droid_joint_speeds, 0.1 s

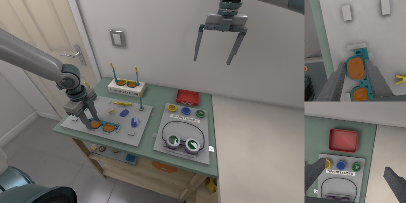R joints 114 10 -101 57 -67 97 -134, 722 -66 267, 0 0 -100, 0 -100 0, 128. L joints -30 131 -1 132 97 -41 142, 410 415 19, 0 0 -100, 100 3 0, 43. Torso joints 662. Base. Camera 135 27 520, 69 21 -69, 30 -96 0

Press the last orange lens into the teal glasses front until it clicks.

[0.00, 0.00, 0.00, 0.00, 0.00, 0.00, 0.00, 0.00, 0.00, 0.00, 0.00, 0.00, 0.00, 0.00, 0.00, 0.66, 0.000, 0.000, 0.000, 0.00]
